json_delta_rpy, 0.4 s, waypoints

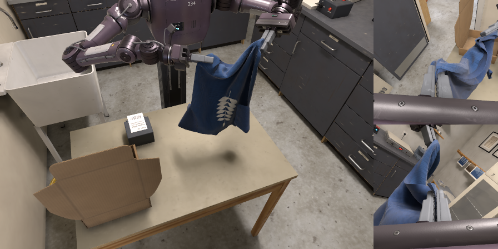R 525 -43 1285, 53 85 -2, 59 -35 73, 3. L 570 119 1325, 52 -70 -49, -85 -44 -27, 3. Base. Camera 1176 -356 1759, -63 23 -74, 33 94 0

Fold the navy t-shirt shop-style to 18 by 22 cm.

{"right": {"position": {"x": 6.8, "y": -5.6, "z": -1.7}, "rotation": {"roll": 5.1, "pitch": 15.7, "yaw": 2.6}, "grip": 0.05}, "left": {"position": {"x": -7.1, "y": 6.9, "z": -17.0}, "rotation": {"roll": 15.3, "pitch": -2.1, "yaw": -0.2}, "grip": 0.00}, "base": {"forward": -0.1, "left": -0.2, "turn_left": 0.0}}
